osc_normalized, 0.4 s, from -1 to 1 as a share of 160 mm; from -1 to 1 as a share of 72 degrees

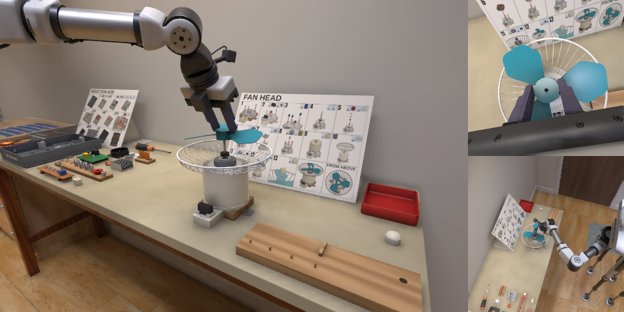R 797 23 1016, 50 0 -86, 1 -100 0, 39. Base. Camera 314 -320 1140, 79 52 -32, 54 -84 -3

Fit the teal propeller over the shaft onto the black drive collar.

[-0.003, 0.000, -0.047, 0.000, 0.000, 0.000, 0.48, 0.000, 0.000, 0.000]
